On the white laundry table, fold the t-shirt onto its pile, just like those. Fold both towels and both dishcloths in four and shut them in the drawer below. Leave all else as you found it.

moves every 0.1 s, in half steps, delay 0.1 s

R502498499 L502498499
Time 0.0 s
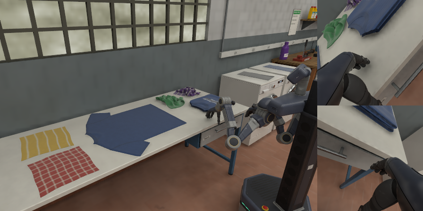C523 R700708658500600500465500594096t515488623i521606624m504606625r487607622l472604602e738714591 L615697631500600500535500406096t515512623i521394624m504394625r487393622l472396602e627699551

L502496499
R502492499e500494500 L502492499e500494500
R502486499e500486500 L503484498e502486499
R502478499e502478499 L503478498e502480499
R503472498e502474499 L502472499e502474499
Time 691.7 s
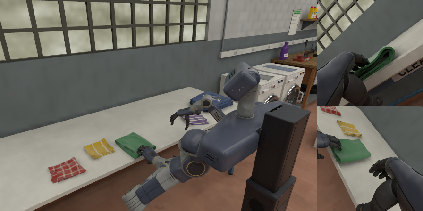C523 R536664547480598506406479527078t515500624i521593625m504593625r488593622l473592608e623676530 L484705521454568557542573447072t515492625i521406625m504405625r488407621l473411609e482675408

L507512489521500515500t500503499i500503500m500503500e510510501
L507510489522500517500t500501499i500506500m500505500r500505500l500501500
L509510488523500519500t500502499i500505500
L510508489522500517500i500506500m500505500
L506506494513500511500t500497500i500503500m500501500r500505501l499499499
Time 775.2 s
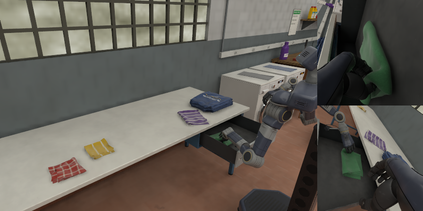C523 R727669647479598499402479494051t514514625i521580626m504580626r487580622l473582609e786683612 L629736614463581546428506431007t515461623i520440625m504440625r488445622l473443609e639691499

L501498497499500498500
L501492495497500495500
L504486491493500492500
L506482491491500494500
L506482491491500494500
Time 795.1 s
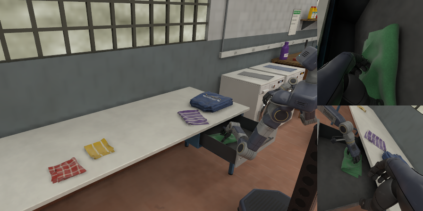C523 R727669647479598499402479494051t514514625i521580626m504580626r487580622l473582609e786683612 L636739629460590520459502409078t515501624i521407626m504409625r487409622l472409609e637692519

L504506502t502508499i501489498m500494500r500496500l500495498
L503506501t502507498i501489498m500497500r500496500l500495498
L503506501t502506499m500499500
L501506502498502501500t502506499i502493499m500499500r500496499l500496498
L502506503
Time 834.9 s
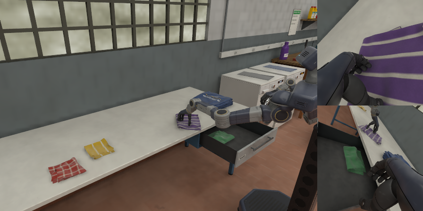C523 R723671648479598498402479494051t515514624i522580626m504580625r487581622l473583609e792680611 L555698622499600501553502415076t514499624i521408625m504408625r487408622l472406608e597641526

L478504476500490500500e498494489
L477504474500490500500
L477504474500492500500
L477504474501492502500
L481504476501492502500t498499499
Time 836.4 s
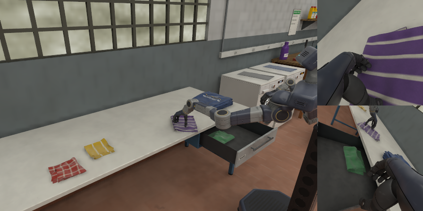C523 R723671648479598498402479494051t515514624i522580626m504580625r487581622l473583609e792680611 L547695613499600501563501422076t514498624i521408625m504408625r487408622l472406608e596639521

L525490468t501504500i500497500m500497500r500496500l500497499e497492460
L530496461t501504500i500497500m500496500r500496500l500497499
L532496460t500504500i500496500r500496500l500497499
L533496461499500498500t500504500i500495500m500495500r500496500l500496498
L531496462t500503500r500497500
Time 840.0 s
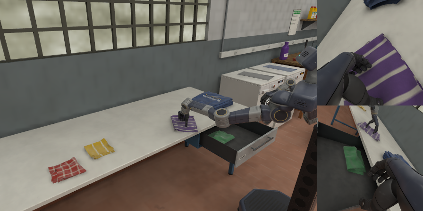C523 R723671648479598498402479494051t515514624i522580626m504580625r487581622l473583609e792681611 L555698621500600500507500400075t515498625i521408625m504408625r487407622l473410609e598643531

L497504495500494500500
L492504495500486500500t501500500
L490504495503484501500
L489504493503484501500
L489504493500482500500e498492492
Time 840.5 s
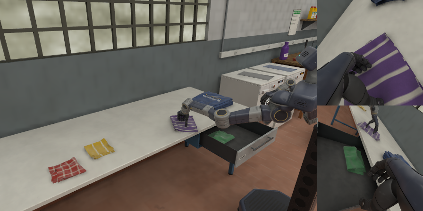C523 R723672648479598498402479494051t515514624i522580626m504580625r487581622l473583609e792681611 L553698620500600501516501401076t516499624i521408625m504408625r487407622l473410609e598643530

L490504495500482500500
L489504493500482500500t499500500
L489504493500484500500t498500500
L492504495503490501500
hold
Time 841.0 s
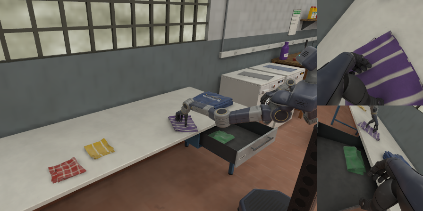C523 R723671648479598498402479494051t515514624i522580626m504580625r487581622l473583609e791681611 L551698620500600500531500405076t516499624i521408625m504408625r487407622l473410609e597641529

L500504496500498500500
Lt498499500
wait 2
L500504496500500500500
Lt498499500
L498504497498496501500
L495504496500490500500
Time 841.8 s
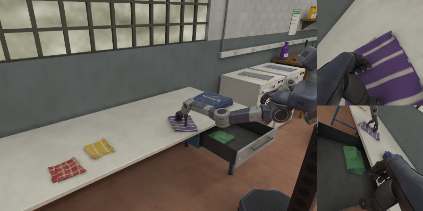C523 R723671648479598498402479494051t515514624i522580626m504580625r487581622l473583609e791680611 L550698619500600500532500405076t515499624i521408625m504408625r487407622l473410609e597641528

L494504494500488500500
L493504492500488500500
L496504493500488500500
L496504493500488500500m499500501
L494504494500488500500t500499500
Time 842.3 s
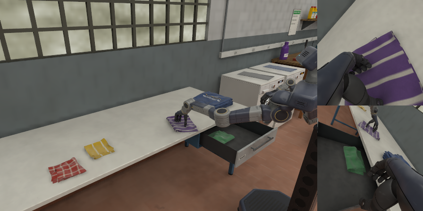C523 R723671648479598498402479494051t515514624i522580626m504580625r487581622l473583609e791680611 L549698619500600500542500409076t514499624i521408626m504408625r487407622l473410609e597640528

L493504492500488500500
L496504493500490500500
L496506493500490500500t500499500
L495506491499488498500t501499500
L495504491497488499500
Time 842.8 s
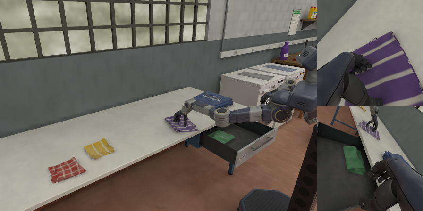C523 R723671648479598498402479494051t515514624i522580626m504580625r487581622l473583609e791680611 L548698618500600500551500414076t514499624i521408625m504408626r487407622l473410609e597640527

L496506493498488501500t501499500
L496506493500488500500
L495504491499488498500e498488504
L496506493499488498500e499490503
L497506495500492500500
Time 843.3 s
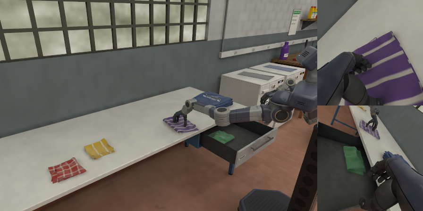C523 R723671648479598498402479494051t515514624i522580626m504580625r487581622l473583609e791681611 L546698617501600500560500420075t515498624i521408625m504408626r487407622l473410609e596637527

Lm500499500
hold
hold
L497504495499494498500
L494504494499490498500
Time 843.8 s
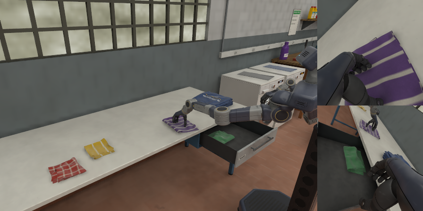C523 R723671648479598498402479494051t515514624i522580626m504580625r487581622l473583609e791680611 L546698617501600500563500422075t515498624i521408625m504408625r487407622l473410609e596637526

L494506494500488500500m499500500
L494504494500488500500
L494504494497490499500
L495506496497490499500t501499501
L495504496500488500500
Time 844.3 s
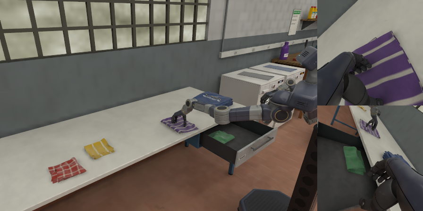C523 R723671648479598498402479494051t515514624i522580626m504580625r487581622l473583609e791681611 L544698617501600500570499429076t515499624i521408626m504408625r487407622l473410609e596636527

L494504494500490500500
L497496495500494500500
L500488496t500499500r500503500l500499500
L500482496t500496500i500502500m500502500r500507500l500502501
L504478495t500494500i500504500m501503500r500506500l499500500
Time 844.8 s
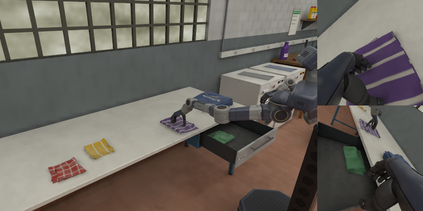C523 R723672648479598498402479494051t515514624i522580626m504580625r487581622l473583609e791681611 L543696616501600500574499433075t515498625i521408626m503408625r487409622l473409609e596635528

L516478481500504500500t500497500i500502500m501501500r500501500
L528482464500506500500t500504500i500497500m500497500r500494500l500495498e492486453
L534486456500508500500t499510500i500491500m500493500r500489500l500493497e493486443
L538488455500508500500t499506500i500495500m500497500r500494500
L536486455500508500500t500508499i500493500m500493500r500492500l499491496
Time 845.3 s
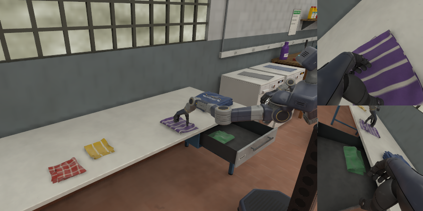C523 R723671648479598498402479494051t515514624i522580626m504580625r487581622l473583609e792681611 L549692608500600500571500429081t515501625i521405626m504405625r487405622l473408608e595632518

L534486456500508500500t500506499i500495500m500494500l499491496
L535486458500508500500t500507499i500494499m500493500r500493500l499491496
L537486457502508499500e507490449
L535486458502508499500t500504499i500495499m500495500r500495500l500495497
L532488460499508498500
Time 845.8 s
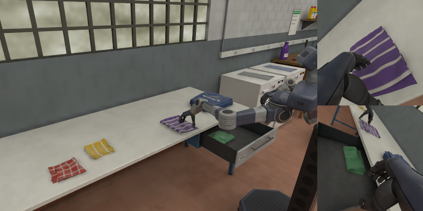C523 R723671648479598498402479494051t515514624i522580626m504580625r487581622l473583609e792681611 L559688597500600501565501424096t515510624i521397625m504397625r487396622l472398604e596630502

L520492476499506498500
L506496491
L502500499
hold
hold
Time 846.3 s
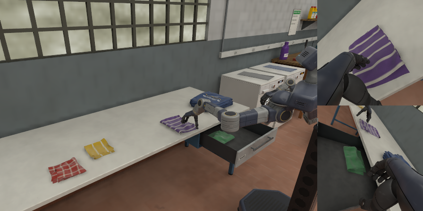C523 R723671648479598498402479494051t515514624i522580626m504580625r487581622l473583609e792681611 L562687592500600500563500422096t515512623i521394624m504394625r487393622l473398603e597630495

hold
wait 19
L500518500
L498534501
L500530500
L502520499
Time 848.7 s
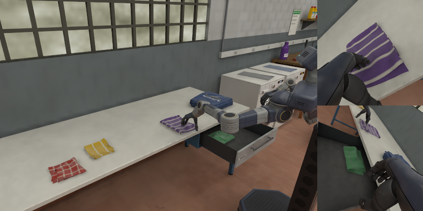C523 R723671648479598498402479494051t515514624i522580626m504580625r487581622l473583609e792681611 L562692593501600500563500422096t515512623i521394624m504394625r487393622l473398603e597632496

L502514499e499500503
L502512499
L502512499
L502514499
L502512499
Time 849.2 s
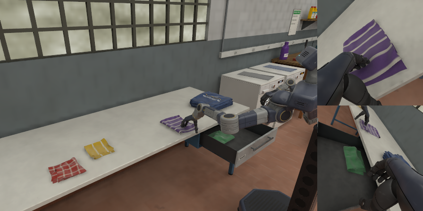C523 R723671648479598498402479494051t515514624i522580626m504580625r487581622l473583609e792681611 L562696593500600500563500422096t515512623i521394624m504394625r487393622l473398603e597634496

L502510499
L502506496
L504504495
L504502495
L505502492500500500500t500499500i500502500m500502500r500501500l499499499
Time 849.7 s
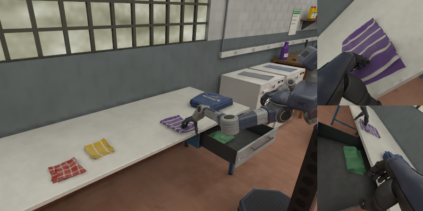C523 R723671648479598498402479494051t515514624i522580626m504580625r487581622l473583609e792681611 L562698593500600501563501422096t515512623i521394624m504393625r487393622l473398603e598635496

L507506489505500504500m500503500
L510510489511500510500t500498501i500502501m500505500r500502500l499499500
L510512489514500512500i500502501
L510512489517500513500t500497501i500505502m500507501r500503500l500499500
L509514488518500515500m500507501
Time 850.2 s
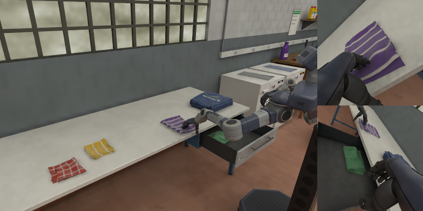C523 R723671648479598498402479494051t515514624i522580626m504580625r487581622l473583609e792681611 L563700591492599510562513423096t515510624i521396625m504395625r487395622l472398604e600639490

L511516487522500517500t500497500i500505501r500503500l500502501
L511516487523500519500t500494501i500504501m500502500r500506500l500504502e549574461
L512516488523500519500t500497500i500501500m500503500r500502500l500501501e559580466
L512516488525500518500t500496501i500502501m500501500r500505500l500502501e569586472
L509516488523500519500t501490501i500507501m500504500e579588480
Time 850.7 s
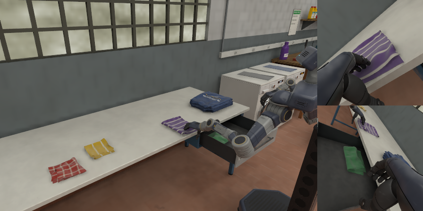C523 R723671648479598498402479494051t515514624i522580626m504580625r487581622l473583609e791680611 L565703589475592531558540428090t515504625i521398625m504400625r487401622l473402606e612657479

L510514489523500519500t500499500i500505500m500505500r500502500e583584490
L508512490523498519500t500499499m500505500r500502500l500502501e583576498
L508512490523498519500i500504500m500504500
L506512491523500519500t500498499i500505500m500505500r500504500l500502501
L506510491523500519500i500505500
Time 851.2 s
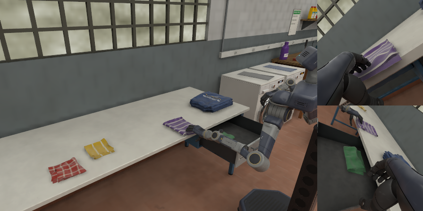C523 R723671648479598498402479494051t515514624i522580626m504580625r487581622l473583609e791680611 L567706587460577550549564441081t515500624i521403625m504404625r487405622l472405607e635679477

L506510491523500519500t500496500i500502500m500502500r500504500l500503501
L506508491520500518500t500486500i500507501m500505500r500505500l500504502
L506508494519500516500t500497500i500502500m500501500l500504501
L506506494518500515500t500493500i500506500m500503500r500504500l500504501e518510510
L505506492518500515500t500504500i500502500m500504500r500502500l500501500e501500502
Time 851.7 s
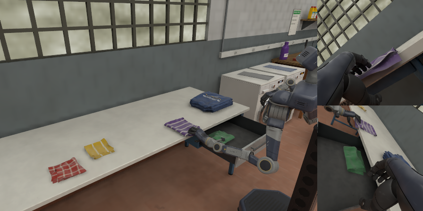C523 R723671648479598498402479494051t515514624i522580626m504580625r487581622l473583609e791680611 L568707586449557564536582456067t515491624i521408625m504409625r487411622l473412610e653691484

L501506490518500515500t500499500i500501500m500501500r500503500l499499499e503506510
L503506493517500513500t500503500i500504500m500503500r500500499l499496499e508510516
L502504496510500508500t500502500i500505500
L502500499504500502500i500505500
Li500504500
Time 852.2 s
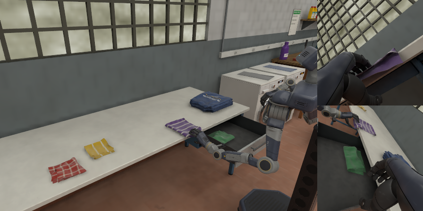C523 R723671648479598498402479494051t515514624i522580626m504580625r487581622l473583609e791680611 L568708585443542571526591467066t515492624i521412625m504412625r487412621l472412610e655692486

Li500504500m500502500r500500501
Li500504500
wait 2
L501498497501500502500t500498500i500506500m500503500r500502500l500501500
Lt500497500i500503500m500501500r500506500l500505500
L501496497503500501500t501490500i500506500m500502500r500506500l500505500
L501494497504500502500t500495500m500505500l500501499
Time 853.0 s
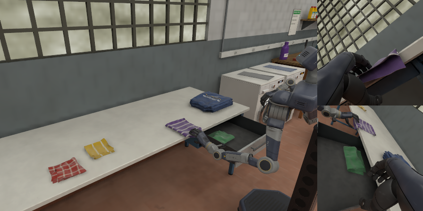C523 R723671648479598498402479494051t515514624i522580626m504580625r487581622l473583609e791681611 L569708585443541571526591468063t515492624i521414625m504414625r487414622l473415610e655692486

L501494497t500496500i500506500r500505500l499501498
L502494499503500501500t500497500i500505500m500505500r500505500l499501498
L502494499504500502500i500505500m500505500r500505500l499502498
L501494497t500496500i500505500m500505500r500505500
L501494497502500503500t500496500i500505500m500505500r500505499l500503500
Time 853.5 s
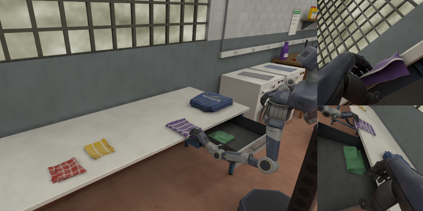C523 R723671648479598498402479494051t515514624i522580626m504580625r487581622l473583609e791681611 L569706585442538572524592471049t515484624i521420625m504420625r487422622l473421610e655693487

L501496497504500502500t500496500i500505500m500505500r500506499l500504500
L502496499504500502500t500496500i500505500m500505500r500504500l500504500
L502496499504500502500t500496500i500505500m500505500r500505500l500504500
L501496497504500502500t499496500i500505500m500505500l500504500
L502496496505500504500t499496500i500505500m500505500r500505500l500505500
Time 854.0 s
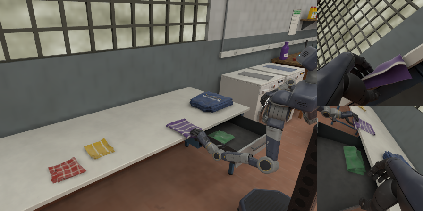C523 R723671648479598498402479494051t515514624i522580626m504580625r487581622l473583609e791681611 L569705585441535573522594473036t516478624i521427626m504427625r487429622l472426609e655693487

L503496498t500496500i500506500m500506500l500504500
L502496499504500502500t501495499i500504499m500502499r500505500l500505500
L502496499t501487497i500508498m500504498r500505500l500505500
L501494497t502481494i499511497m500506498r500504500l500504500
L501494497t501484495
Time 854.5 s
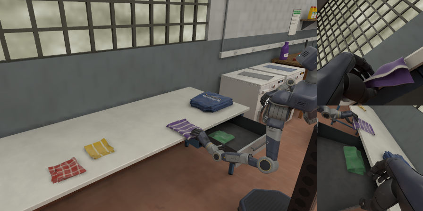C523 R723671648479598498402479494051t515514624i522580626m504580625r487581622l473583609e791681611 L569704584440531574520595476022t516470623i521433625m504433625r487435622l472433609e656693488

L502494496t501490497m500504499r500502500l500502500
L502494496i500507499m500503500r500502500l500502500
L501494497r500502500l500502500
L501494497t500495499i500508498m500504500r500503500l500502500e495496491
L502494496t500494498i500508497m500504499r500503500l500503500e492494491
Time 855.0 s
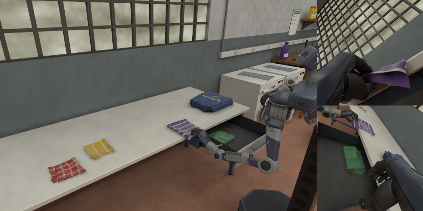C523 R723671648479598498402479494051t515514624i522580626m504580625r487581622l473583609e791681611 L569702584440531574520595476003t516456620i521439625m504438624r487439622l472437609e656693487

Lt500493498i500508498m500504499r500503500e496496493
Li500509498m500504499l500502500
Lr500502500
Lt501492497i499510497m500505498r500503499l500502500
Lt501491497
hold
Lm501505499l501501500
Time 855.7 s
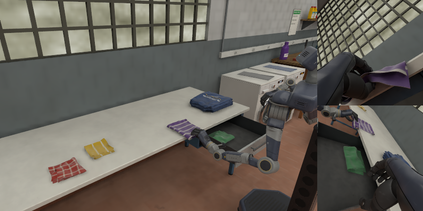C523 R723671648479598498402479494051t515514624i522580626m504580625r487581622l473583609e791681611 L569701584440531574520595476001t516456621i521440625m504440625r487443622l472442609e655692486

Lt501490496r500502500
Li500510496l500501500
Li500511497m500506498r500503500l500501500
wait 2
Lt501489496i499511496r501503499l500501500
hold
L499488498497500499500t501488496m500506498l500501500e486490485
L500478496496500498500e473478467
L501474495495500496500i499512496l500501500e474474465
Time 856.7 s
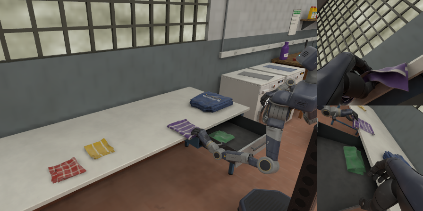C523 R723672648479598498402479494051t515514624i522580626m504580625r487581622l473583609e791681611 L569699584440532574520595475001t516457622i521440626m504441626r488445622l472444609e654691484

L501472495495500496500t501488495m501506497r500502500e479476469
L501470495495500496500e481478472
L502470496495500496500l500501500e483480475
L497462499490500492500e485480479
L496454505486500488500e489486486
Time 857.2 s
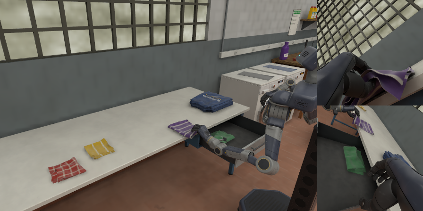C523 R723671648479598498402479494051t515514624i522580626m504580625r487581622l473583609e792681611 L569692583442539572524592470000t516456622i520440626m504442625r488447622l472446609e648685476

L495450508482500485500r500501499e496498498
L495450508482500485500e503510512
L495450508482500485500
L494450509482500485500
L493448511479500485500e480520552
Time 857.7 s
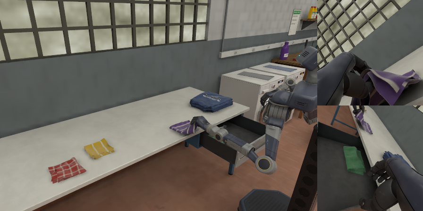C523 R723671648479598498402479494051t515514624i522580626m504580625r487581622l473583609e792681611 L568679585449558564537581455000t516456622i520440626m504442625r487447622l472446609e646685477

L488446512476500480500e454508551
L487446513475500478500
L485444514474498481500
L485442514474498481500
L488444514476500480500
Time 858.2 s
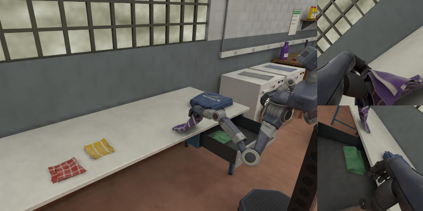C523 R723671648479598498402479494051t515514624i522580626m504580625r487581622l473583609e791681611 L564666588462580547550560438000t516456622i520440626m504442625r487447622l472446609e630682487

L489446513478500483500
L490448511482500485500
L492450510482500485500m500506498
L494450509482500485500
L494450509483500487500t501487495r500501500
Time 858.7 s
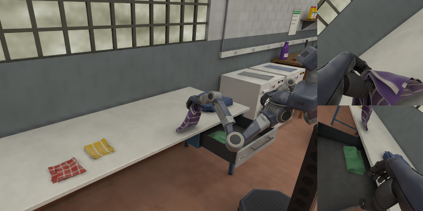C523 R723671648479598498402479494051t515514624i522580626m504580625r487581622l473583609e792681611 L562652592477593530558538428000t516457622i520441626m504442626r487447622l472446609e607660493

L492452510483500487500i500513495e461422533
L492452510483500487500m500506497e467422534
L494452509483500487500
L496468505490500492500r500501500
hold
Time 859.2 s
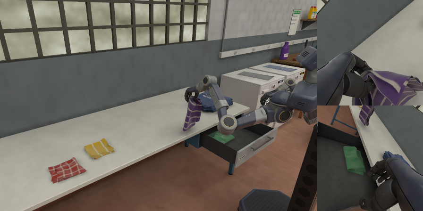C523 R723671648479598498402479494051t515514624i522580626m504580625r487581622l473583609e792681611 L560639594489598514561518423000t516457622i521441626m503442626r487447622l472446609e597639503

L501498497
hold
hold
hold
hold
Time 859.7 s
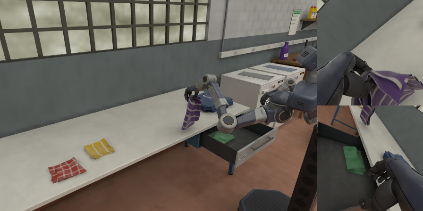C523 R723671648479598498402479494051t515514624i522580626m504580625r487581622l473583609e792681611 L560639594489598514562518423000t516457622i521441626m503442626r487448622l472446609e596638504

hold
hold
hold
hold
hold
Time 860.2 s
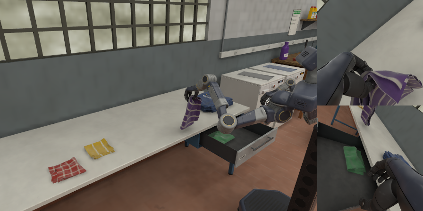C523 R723671648479598498402479494051t515514624i522580626m504580625r487581622l473583609e792681611 L560639594489598514562518423000t516457622i521441626m503442626r487448622l472446609e596638504

hold
hold
hold
hold
hold
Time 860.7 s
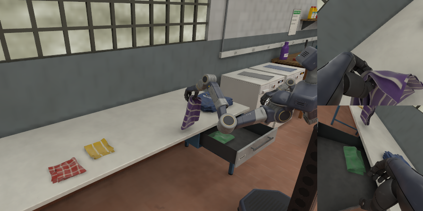C523 R723671648479598498402479494051t515514624i522580626m504580625r487581622l473583609e792681611 L560639594489598514562518423000t516457622i521441626m503442626r487448622l472446609e596638504

hold
L525498494497514499500
L548498490497528499500
L553498487497534499500
L554498488497534499500
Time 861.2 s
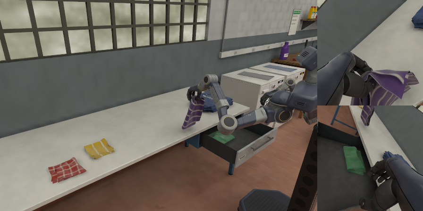C523 R723671648479598498402479494051t515514624i522580626m504580625r487581622l473583609e792681611 L566639593491599514551517415000t516457622i521441626m503443626r487448622l472446609e597639502

L554500488497534499500
L554498488497534499500e504506491
L554498488496534498500e502500492
L554498488496534498500
L552498489497534499500
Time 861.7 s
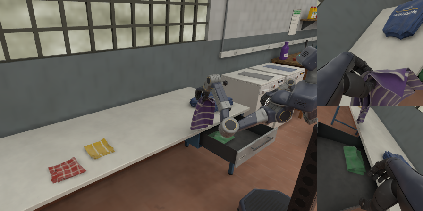C523 R723671648479598498402479494051t515514624i522580626m504580625r487581622l473583609e791680611 L581639590496599513521514403000t517457622i521441626m503443626r487448622l472446609e598641500

L552498489497534499500
L554500488496534498500
L554500488496534498500
L552504489497534499500
L552510489498534501500
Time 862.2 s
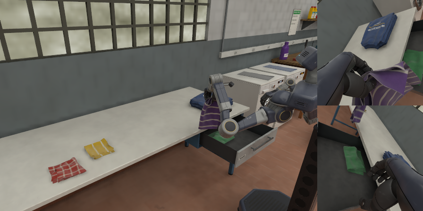C523 R723671648479598498402479494051t515514624i522580626m504580625r487581622l473583609e791681611 L596639587501599511488511401000t517457622i521441626m503443626r487448622l472446609e598643501

L554514488497534499500
L554514488497534499500e501510506
L555514490498534501500e501508506
L554514488498534501500
L554514488498534501500
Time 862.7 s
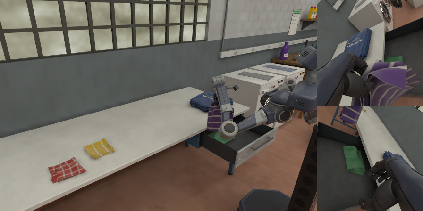C523 R723671648479598498402479494051t515514624i522580626m504580625r487581622l473583609e792681611 L610643584503600508457509410000t517457622i521441626m503443626r487448622l472446609e599647502

L555514490498534501500
L553512491497532499500
L554512488497532499500e498496508
L554514488498534501500e496484500
L549516489498532501500e497492502
